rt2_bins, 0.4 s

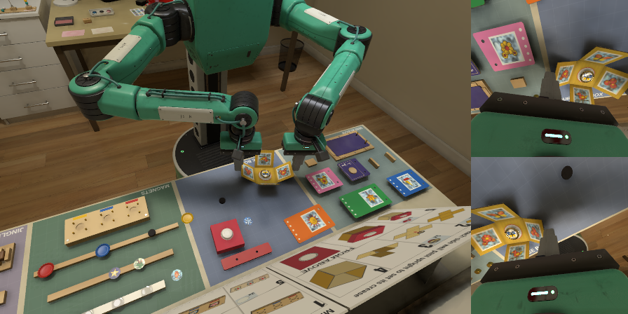R 585 -225 48, 0 -1 -100, -45 -89 1, 0. L 665 -65 47, 0 1 -100, -45 -89 -1, 0. Base. Camera 995 -496 624, -57 36 -74, 49 87 5

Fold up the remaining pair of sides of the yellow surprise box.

0 123 119 109 128 128 128 254 133 137 109 128 128 128 255 128 128 128
